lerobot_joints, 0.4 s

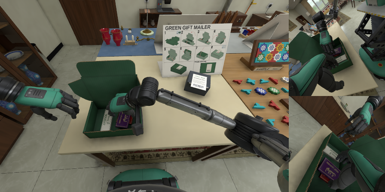R joints 51 27 -63 120 46 -72 -8, 379 74 866, 20 -2 -98, 15 99 1, 71, tips 15 4 125, 21 89 126, 4 90 125, -13 90 121, -27 92 108. L joints -14 70 24 126 106 -80 -54, 344 278 928, -1 0 -100, -16 99 0, 51, tips 14 -14 124, 21 -80 125, 4 -80 125, -12 -81 122, -27 -82 109. Torso joints 237. Base. Head -3 43. Camera 139 -4 1282, 63 -4 -77, -5 -100 1
{"right_j1.pos": 50.6, "right_j2.pos": 26.6, "right_j3.pos": -63.3, "right_j4.pos": 120.4, "right_j5.pos": 46.4, "right_j6.pos": -71.7, "right_j7.pos": -8.0, "right_grip.pos": 74, "right_thumb_x.pos": 14.9, "right_thumb_y.pos": 3.5, "right_thumb_z.pos": 124.5, "right_index_x.pos": 21.3, "right_index_y.pos": 89.5, "right_index_z.pos": 125.6, "right_middle_x.pos": 3.9, "right_middle_y.pos": 89.8, "right_middle_z.pos": 125.4, "right_ring_x.pos": -13.0, "right_ring_y.pos": 89.7, "right_ring_z.pos": 121.3, "right_little_x.pos": -27.4, "right_little_y.pos": 92.3, "right_little_z.pos": 108.1, "left_j1.pos": -13.7, "left_j2.pos": 70.4, "left_j3.pos": 24.4, "left_j4.pos": 125.5, "left_j5.pos": 105.8, "left_j6.pos": -80.1, "left_j7.pos": -53.7, "left_grip.pos": 53, "left_thumb_x.pos": 14.5, "left_thumb_y.pos": -13.8, "left_thumb_z.pos": 124.3, "left_index_x.pos": 20.9, "left_index_y.pos": -80.1, "left_index_z.pos": 125.1, "left_middle_x.pos": 3.9, "left_middle_y.pos": -79.9, "left_middle_z.pos": 125.3, "left_ring_x.pos": -12.5, "left_ring_y.pos": -80.7, "left_ring_z.pos": 121.6, "left_little_x.pos": -27.3, "left_little_y.pos": -82.3, "left_little_z.pos": 108.8, "t1.pos": 236.5, "forward.pos": 0.0, "left.pos": 0.0, "turn_left.pos": 0.0, "pan.pos": -3.0, "tilt.pos": 43.1}

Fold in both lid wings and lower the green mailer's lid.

{"right_j1.pos": 50.9, "right_j2.pos": 30.2, "right_j3.pos": -60.3, "right_j4.pos": 132.0, "right_j5.pos": 49.8, "right_j6.pos": -78.6, "right_j7.pos": -2.7, "right_grip.pos": 74, "right_thumb_x.pos": 15.1, "right_thumb_y.pos": 3.3, "right_thumb_z.pos": 124.4, "right_index_x.pos": 21.4, "right_index_y.pos": 89.5, "right_index_z.pos": 125.6, "right_middle_x.pos": 3.9, "right_middle_y.pos": 89.4, "right_middle_z.pos": 125.4, "right_ring_x.pos": -12.9, "right_ring_y.pos": 89.8, "right_ring_z.pos": 121.3, "right_little_x.pos": -27.4, "right_little_y.pos": 92.7, "right_little_z.pos": 108.0, "left_j1.pos": -13.7, "left_j2.pos": 70.5, "left_j3.pos": 24.2, "left_j4.pos": 125.5, "left_j5.pos": 105.8, "left_j6.pos": -80.1, "left_j7.pos": -53.6, "left_grip.pos": 54, "left_thumb_x.pos": 14.6, "left_thumb_y.pos": -13.9, "left_thumb_z.pos": 124.3, "left_index_x.pos": 20.9, "left_index_y.pos": -80.0, "left_index_z.pos": 125.1, "left_middle_x.pos": 3.9, "left_middle_y.pos": -79.3, "left_middle_z.pos": 125.2, "left_ring_x.pos": -12.4, "left_ring_y.pos": -80.3, "left_ring_z.pos": 121.6, "left_little_x.pos": -27.7, "left_little_y.pos": -81.9, "left_little_z.pos": 108.8, "t1.pos": 236.5, "forward.pos": 0.2, "left.pos": -0.2, "turn_left.pos": 0.0, "pan.pos": -2.8, "tilt.pos": 43.1}
